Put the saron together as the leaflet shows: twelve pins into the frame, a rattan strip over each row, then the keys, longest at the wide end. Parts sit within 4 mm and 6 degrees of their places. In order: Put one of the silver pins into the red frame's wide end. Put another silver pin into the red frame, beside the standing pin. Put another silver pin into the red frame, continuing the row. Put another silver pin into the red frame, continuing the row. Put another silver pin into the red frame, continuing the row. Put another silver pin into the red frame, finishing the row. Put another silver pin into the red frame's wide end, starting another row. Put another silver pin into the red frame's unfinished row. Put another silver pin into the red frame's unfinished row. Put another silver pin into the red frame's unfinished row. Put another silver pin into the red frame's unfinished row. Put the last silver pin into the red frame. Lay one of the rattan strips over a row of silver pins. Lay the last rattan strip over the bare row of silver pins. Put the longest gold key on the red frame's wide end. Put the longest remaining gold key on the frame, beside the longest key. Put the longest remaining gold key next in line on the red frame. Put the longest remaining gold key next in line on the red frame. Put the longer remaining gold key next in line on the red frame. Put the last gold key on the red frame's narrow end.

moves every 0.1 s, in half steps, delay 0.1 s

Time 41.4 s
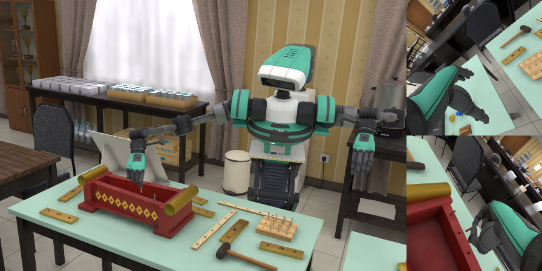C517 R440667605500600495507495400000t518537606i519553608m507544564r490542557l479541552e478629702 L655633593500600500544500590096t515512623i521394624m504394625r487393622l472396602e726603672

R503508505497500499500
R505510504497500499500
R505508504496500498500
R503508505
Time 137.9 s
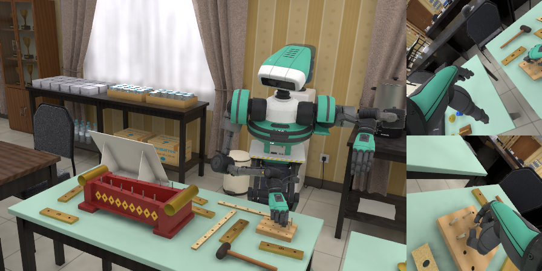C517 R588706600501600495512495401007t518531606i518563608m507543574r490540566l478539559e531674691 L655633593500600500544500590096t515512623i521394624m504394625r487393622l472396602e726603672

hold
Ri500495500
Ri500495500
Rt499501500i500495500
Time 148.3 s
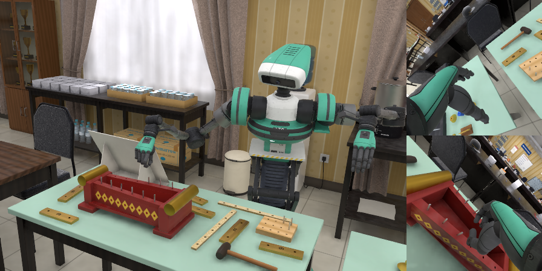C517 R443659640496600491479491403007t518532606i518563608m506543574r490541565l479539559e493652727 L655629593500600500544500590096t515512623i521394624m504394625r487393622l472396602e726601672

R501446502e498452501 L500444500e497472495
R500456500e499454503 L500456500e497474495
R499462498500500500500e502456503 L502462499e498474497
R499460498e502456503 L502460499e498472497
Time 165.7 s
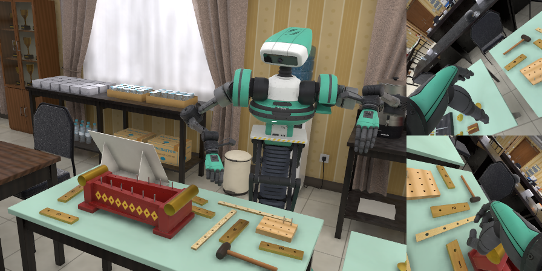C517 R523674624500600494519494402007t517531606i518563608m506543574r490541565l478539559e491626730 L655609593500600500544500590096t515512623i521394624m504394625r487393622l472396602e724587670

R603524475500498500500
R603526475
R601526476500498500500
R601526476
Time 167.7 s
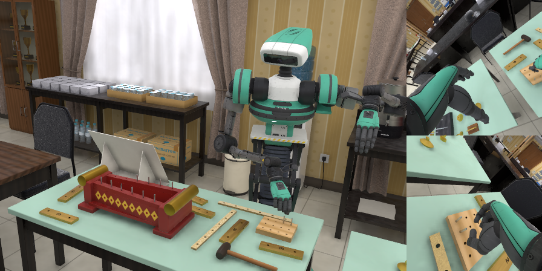C517 R591697608501600496523496403007t517531606i518563608m506543574r490541565l478539559e534652702 L655609593500600500544500590096t515512623i521394624m504394625r487393622l472396602e724587670

R508534505e489494490
R503532501e490496492
R501530502
hold
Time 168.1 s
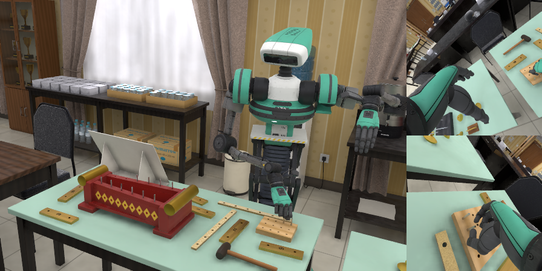C517 R593704609501600496524496403007t517531606i518563608m506543574r490541565l478539559e533651701 L655609593500600500544500590096t515512623i521394624m504394625r487393622l472396602e724587670

R501504502
R500500500
Rt500505500i500495500
hold
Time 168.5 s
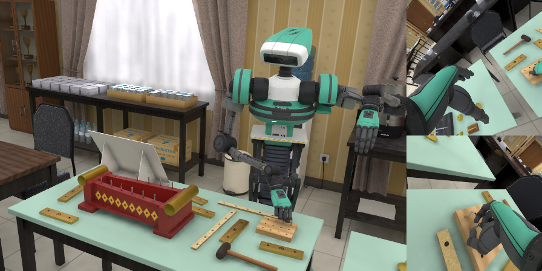C517 R593707609501600496524496403007t517531606i518563608m506543574r490541565l478539559e534651701 L655609593500600500544500590096t515512623i521394624m504394625r487393622l472396602e724587670

Ri500495500
Ri501495500
Rt500501500i501495500
Rt500501500i501495500
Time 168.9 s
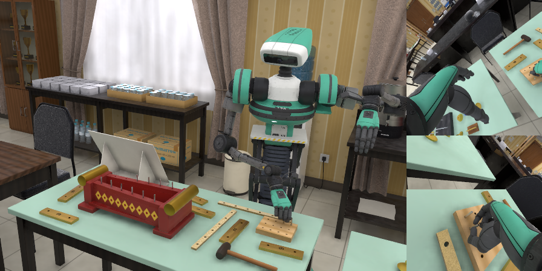C517 R593707609501600496524496403000t517536606i518557608m506543574r490541565l478539559e534651701 L655609593500600500544500590096t515512623i521394624m504394625r487393622l472396602e724587670

Rt500502500i500495500
Rt500500499i500499499
Ri500499498m500500497r500500498l501501498
Rt501503498i501497498r500500497
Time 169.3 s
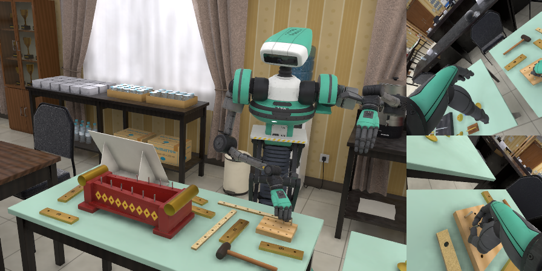C517 R593707609501600496524496403000t517536607i519554609m506543574r490541565l478539559e534651701 L655609593500600500544500590096t515512623i521394624m504394625r487393622l472396602e724587670

Rm500500497l501500497
Rm500500497r500500497l500500498
Rt500503499l500500498
hold
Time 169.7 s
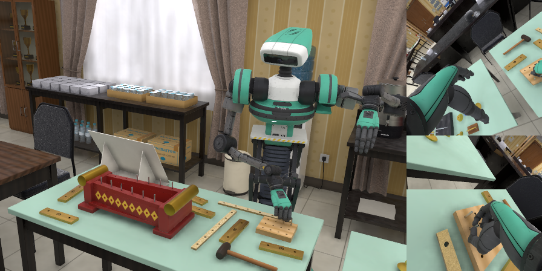C517 R593707609501600496524496403000t518536606i519553608m506543570r490541562l479539556e534651701 L655609593500600500544500590096t515512623i521394624m504394625r487393622l472396602e724587670

Rm500500499
Rt500501499i500499499
Rt501500500i500499500m500500501
Rt500499500i500501500m500500501
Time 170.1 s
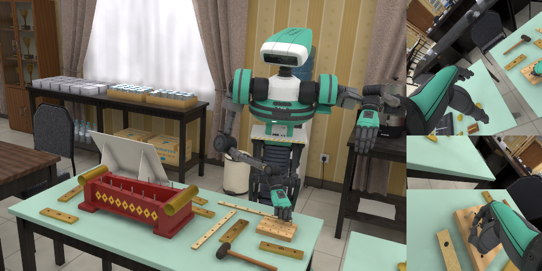C517 R593707609501600496524496403000t518536606i519553608m506543569r490541561l479540555e534651701 L655609593500600500544500590096t515512623i521394624m504394625r487393622l472396602e724587670

Rt500498500i500502500
Rt500497500i500503499
Rt500497500i500503500
Rt500497500i499506500m500500502r500500502l500500502
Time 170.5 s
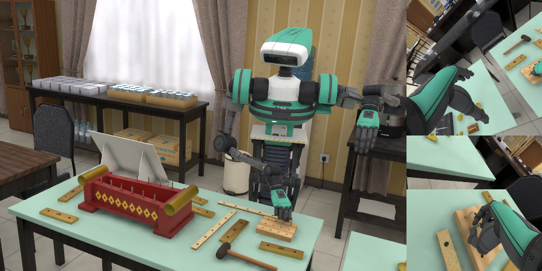C517 R593707609501600496524496403000t518534606i519555608m506543569r490541561l479540555e534651701 L655609593500600500544500590096t515512623i521394624m504394625r487393622l472396602e724587670

Rt500499500m500500503
Rm500500504r500500502l500499502
Rt500501500r500500502l500500502
Rr500500502
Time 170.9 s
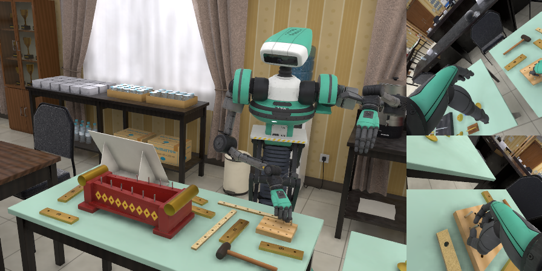C517 R593707609501600496524496403005t518532606i518561608m506543572r490541563l478539557e534651701 L655609593500600500544500590096t515512623i521394624m504394625r487393622l472396602e724587670

R498500501r500500502l501500502
R497500499t500505500i500495500m500500501r500500502
hold
Ri500495500
Ri501495500
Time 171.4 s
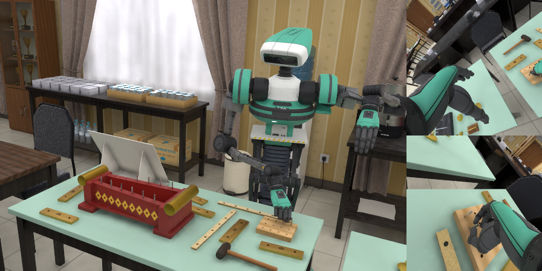C517 R592707609501600496524496403000t518536606i518558608m506543574r490541566l479539560e534651701 L655609593500600500544500590096t515512623i521394624m504394625r487393622l472396602e724587670

Ri501495499
Rt500498500i500499499
Rt500501498i500498498m500500497r500500498l500500498
Rr500500497
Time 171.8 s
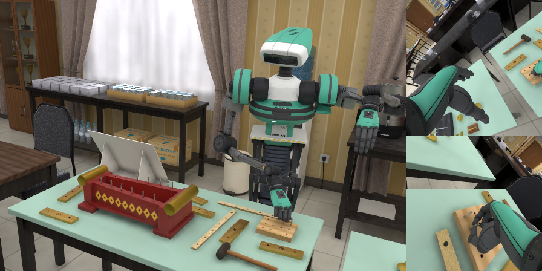C517 R592707609501600496524496403000t518536606i519554608m506543574r490541566l479539560e534651701 L655609593500600500544500590096t515512623i521394624m504394625r487393622l472396602e724587670

Rt501504498i501496499m500500497l501500497
Rm500500497r500500497
Rm500500497r500500497l501501497
Rm500500497
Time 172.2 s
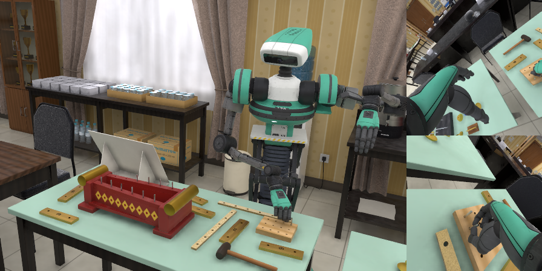C517 R592707609501600496524496403000t518537605i519554608m507543571r490540563l479539557e534651701 L655609593500600500544500590096t515512623i521394624m504394625r487393622l472396602e724587670

Rt500504499m500500497r500500497l500500498
R500488500m500500497l500500498
R500472500
R498454501i500496498m500501498r500501498l500501499
